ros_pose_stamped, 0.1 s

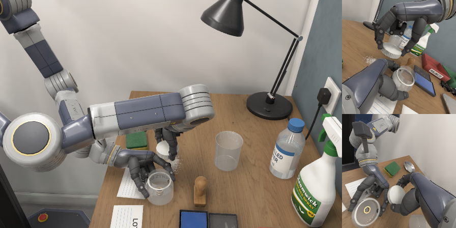R 568 -71 104, -1 -1 -100, -44 90 0, 52, tips 15 13 124, 24 79 125, 6 81 125, -10 42 57, -21 41 52. L 549 -142 34, 58 -69 -42, -76 -64 0, 64, tips 15 -7 125, 24 -87 126, 7 -85 125, -10 -42 57, -22 -41 51. Camera 613 -655 654, -5 80 -60, 100 6 0
right_pose: {position: {x: 0.5681, y: -0.0708, z: 0.1038}, orientation: {x: 0.225, y: -0.974, z: 0.003, w: 0.006}}
right_gripper: {position: 0.0523}
right_thumb: {thumb_x: 0.0151, thumb_y: 0.0127, thumb_z: 0.1244}
right_index: {index_x: 0.0243, index_y: 0.0793, index_z: 0.1254}
right_middle: {middle_x: 0.0064, middle_y: 0.0806, middle_z: 0.1252}
right_ring: {ring_x: -0.0097, ring_y: 0.0417, ring_z: 0.0567}
right_little: {little_x: -0.0215, little_y: 0.0406, little_z: 0.0518}
left_pose: {position: {x: 0.5489, y: -0.1425, z: 0.0338}, orientation: {x: 0.765, y: -0.355, z: 0.487, w: 0.227}}
left_gripper: {position: 0.0639}
left_thumb: {thumb_x: 0.0153, thumb_y: -0.0070, thumb_z: 0.1254}
left_index: {index_x: 0.0238, index_y: -0.0869, index_z: 0.1260}
left_middle: {middle_x: 0.0066, middle_y: -0.0851, middle_z: 0.1250}
left_ring: {ring_x: -0.0100, ring_y: -0.0417, ring_z: 0.0566}
left_little: {little_x: -0.0217, little_y: -0.0414, little_z: 0.0513}

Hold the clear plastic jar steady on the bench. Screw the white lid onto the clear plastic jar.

right_pose: {position: {x: 0.5583, y: -0.1174, z: 0.1092}, orientation: {x: 0.264, y: -0.964, z: 0.004, w: 0.004}}
right_gripper: {position: 0.0373}
right_thumb: {thumb_x: 0.0171, thumb_y: 0.0462, thumb_z: 0.1160}
right_index: {index_x: 0.0222, index_y: 0.0608, index_z: 0.1222}
right_middle: {middle_x: 0.0058, middle_y: 0.0611, middle_z: 0.1201}
right_ring: {ring_x: -0.0098, ring_y: 0.0421, ring_z: 0.0560}
right_little: {little_x: -0.0211, little_y: 0.0406, little_z: 0.0517}
left_pose: {position: {x: 0.5488, y: -0.1424, z: 0.0339}, orientation: {x: 0.765, y: -0.355, z: 0.487, w: 0.226}}
left_gripper: {position: 0.0492}
left_thumb: {thumb_x: 0.0175, thumb_y: -0.0473, thumb_z: 0.1175}
left_index: {index_x: 0.0224, index_y: -0.0694, index_z: 0.1246}
left_middle: {middle_x: 0.0060, middle_y: -0.0618, middle_z: 0.1191}
left_ring: {ring_x: -0.0100, ring_y: -0.0426, ring_z: 0.0556}
left_little: {little_x: -0.0210, little_y: -0.0406, little_z: 0.0520}
